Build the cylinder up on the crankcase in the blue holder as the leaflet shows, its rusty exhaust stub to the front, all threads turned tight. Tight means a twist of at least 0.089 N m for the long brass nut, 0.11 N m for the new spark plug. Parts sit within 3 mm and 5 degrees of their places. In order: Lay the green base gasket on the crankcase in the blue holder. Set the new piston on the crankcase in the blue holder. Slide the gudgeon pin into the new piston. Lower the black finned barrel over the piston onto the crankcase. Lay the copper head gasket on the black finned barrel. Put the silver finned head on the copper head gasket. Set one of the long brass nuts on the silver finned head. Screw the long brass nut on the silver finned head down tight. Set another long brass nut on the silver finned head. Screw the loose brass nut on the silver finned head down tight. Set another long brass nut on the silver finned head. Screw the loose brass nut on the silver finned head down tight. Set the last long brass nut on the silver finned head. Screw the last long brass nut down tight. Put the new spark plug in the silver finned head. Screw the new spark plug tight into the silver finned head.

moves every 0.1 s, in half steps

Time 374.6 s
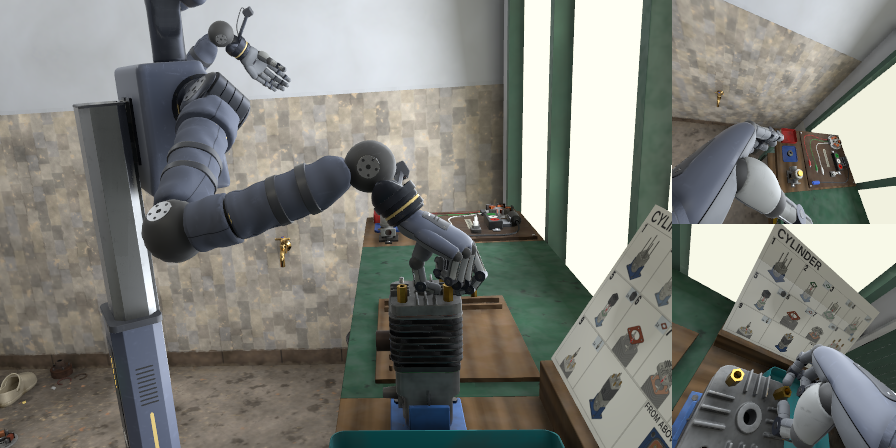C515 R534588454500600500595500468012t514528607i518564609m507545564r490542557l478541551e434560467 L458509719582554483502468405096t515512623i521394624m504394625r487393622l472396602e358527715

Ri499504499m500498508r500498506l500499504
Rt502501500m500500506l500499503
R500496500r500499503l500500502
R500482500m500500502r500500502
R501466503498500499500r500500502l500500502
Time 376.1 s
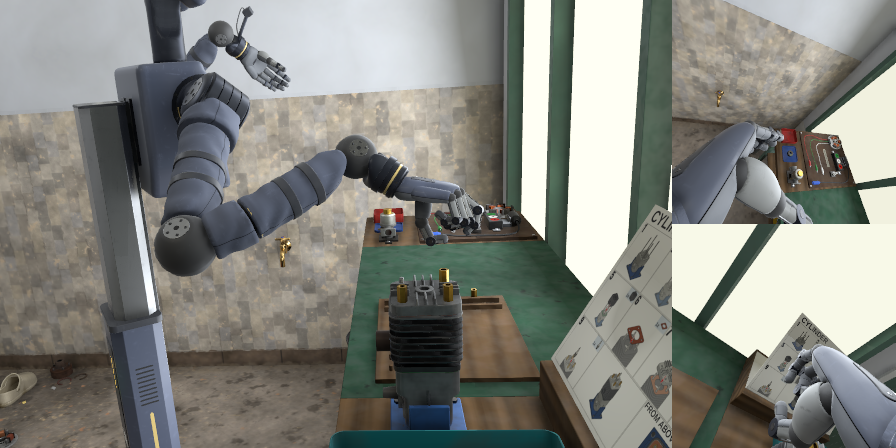C515 R546579494533593486592465485014t517527607i517568608m507543574r490540566l479539559e437568472 L458509719582554483502468405096t515512623i521394624m504394625r487393622l472396602e358527715

R524540597503490488500
R525542595506490492500
R526544593507490494500
R527546591506490496500e536534536
R527548591507490499500e537532539
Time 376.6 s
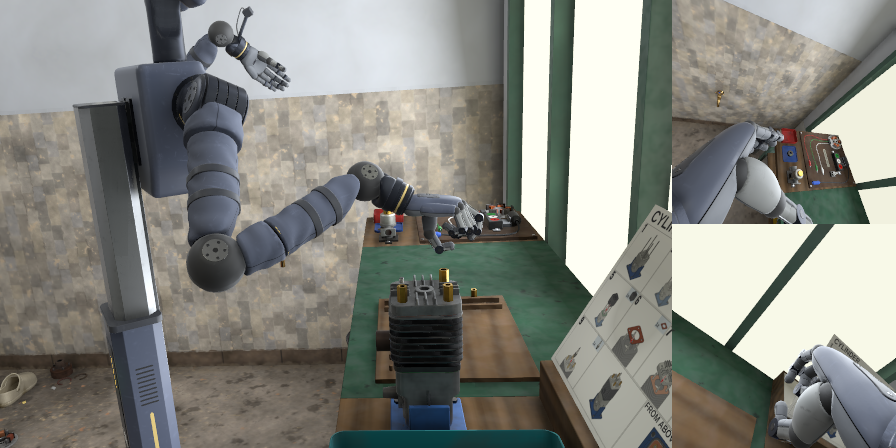C515 R552589518541591492590458491014t517527607i517568608m507543574r490540566l479539559e446579482 L458509719582554483502468405096t515512623i521394624m504394625r487393622l472396602e358527715

R525550590508490501500e538534546
R525550590506492505500e541534550
R526552589506492507500
R527552589505490509500
R526554589506490511500
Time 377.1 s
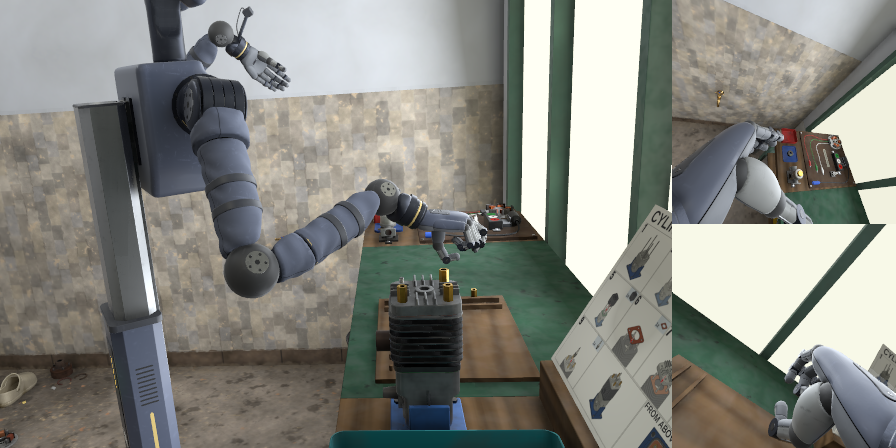C515 R560605546537593501593463497014t517527607i517568608m507543574r490540566l479539559e458588496 L458509719582554483502468405096t515512623i521394624m504394625r487393622l472396602e358527715

R526554587504490515500
R526556587501490516500
R527556585501492518500
R527558585499492522500
R527562585496490524500
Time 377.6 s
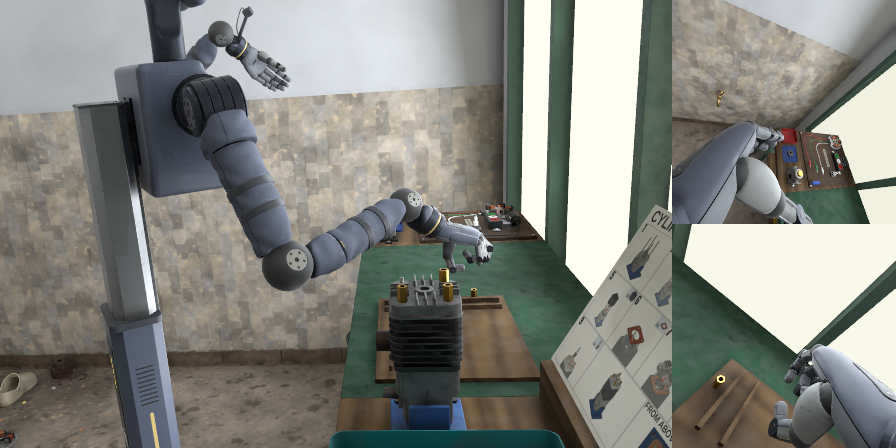C515 R567621569521598505598479504014t517527607i517568608m507543574r490540566l479539559e472592514 L458509719582554483502468405096t515512623i521394624m504394625r487393622l472396602e358527715

R526562582494490524500
R524558573494492524500
R520554557495494522500
R511544534496496514500
R502532514
